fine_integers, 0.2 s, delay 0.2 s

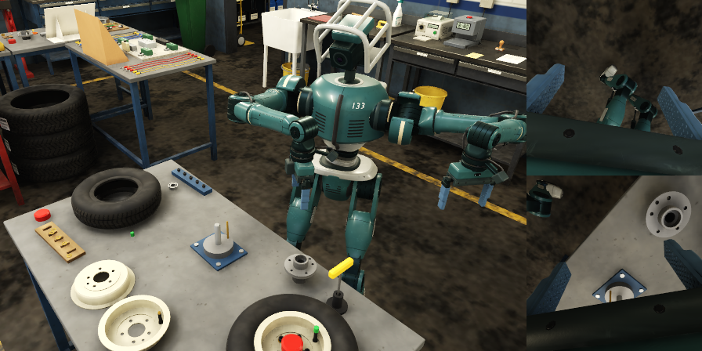R 495 -7 228, 0 0 -100, 85 53 0, 110. L 373 428 245, 0 0 -100, 52 -85 0, 110. Base. Camera 1474 306 922, -78 -34 -53, -41 91 1
49488,-674,22781,-15206,-27483,0,11000,37277,42811,24521,-30229,-8519,-38,11000,0,0,0

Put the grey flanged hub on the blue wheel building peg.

49530,-657,22753,-15205,-27478,-7,11000,37324,42829,24492,-30219,-8516,-15,11000,4161,-6361,1529
